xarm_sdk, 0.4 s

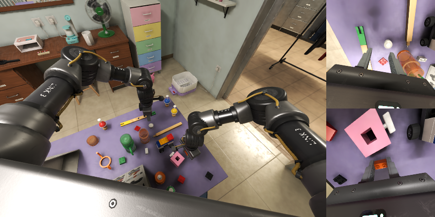R 377 -83 22, 0 0 -100, 79 61 0, 31. L 543 171 95, 0 0 -100, -96 -26 0, 46. Base. Camera 124 12 750, 60 10 -80, 16 -99 0
right.set_servo_cartesian([376.7, -82.9, 21.7, 179.8, 0.0, 127.7])
right.set_gripper_position(241)
left.set_servo_cartesian([543.2, 171.3, 95.2, -180.0, 0.1, -74.7])
left.set_gripper_position(355)
base.move(0.0, 0.0, 0.0)

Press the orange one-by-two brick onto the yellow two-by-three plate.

right.set_servo_cartesian([377.2, -60.4, 97.7, 179.9, 0.0, 127.7])
right.set_gripper_position(7)
left.set_servo_cartesian([543.1, 171.3, 95.4, -180.0, 0.1, -74.7])
